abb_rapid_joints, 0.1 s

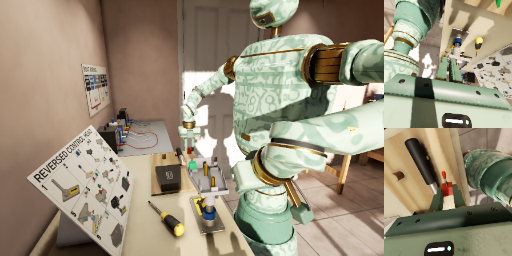R joints 31 62 -62 128 81 -99 16, 294 -271 69, 1 0 -100, -97 26 -1, 23. L joints 89 75 -108 105 145 -70 -68, 372 287 192, -11 -63 -77, 98 -17 0, 8. Torso joints 407. Base. Camera 635 599 455, -37 -89 -28, -92 38 -1
T_ROB_R: MoveAbsJ [31.1,62.3,-62.2,127.5,80.7,-99.0,16.1], vmax, fine, tool0;
T_ROB_R: g_MoveTo 22.8;
T_ROB_L: MoveAbsJ [89.2,74.8,-107.6,105.3,145.3,-70.4,-68.2], vmax, fine, tool0;
T_ROB_L: g_MoveTo 7.9;
Set_torso [406.5];
Set_base [0.0,0.0,0.0];

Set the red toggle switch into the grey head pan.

T_ROB_R: MoveAbsJ [38.1,63.7,-61.3,133.5,92.3,-107.6,23.2], vmax, fine, tool0;
T_ROB_R: g_MoveTo 0.0;
T_ROB_L: MoveAbsJ [89.2,74.8,-107.6,105.2,145.4,-70.4,-68.2], vmax, fine, tool0;
T_ROB_L: g_MoveTo 0.1;
Set_base [0.1,0.0,0.0];
